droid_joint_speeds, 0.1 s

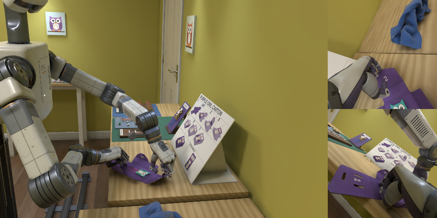R joints 30 33 -93 114 -48 -65 93, 418 5 9, 57 22 -79, 74 28 61, 0, tips 21 44 80, 17 51 126, 6 44 74, -10 40 66, -23 39 59. L joints 62 3 -84 71 48 -56 26, 555 -140 28, -5 7 -100, -68 73 9, 20, tips 16 -23 107, 17 -72 108, 6 -44 74, -10 -40 66, -22 -39 60. Torso joints 723. Base. Camera 388 -1114 593, 17 94 -28, 99 -16 3

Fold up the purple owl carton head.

[0.00, 0.01, 0.00, 0.01, 0.00, 0.00, 0.00, 1.00, 0.000, 0.000, 0.000, 0.000, 0.000, 0.000, 0.000, 0.000, 0.000, 0.000, 0.000, 0.000, 0.000, 0.000, 0.000, 0.04, 0.20, 0.03, 0.40, -0.03, -0.17, 0.15, 0.81, 0.000, 0.000, 0.000, 0.000, 0.000, 0.000, 0.000, 0.000, 0.000, 0.000, 0.000, 0.000, 0.000, 0.000, 0.000, -0.002, 0.000, 0.000, 0.00]
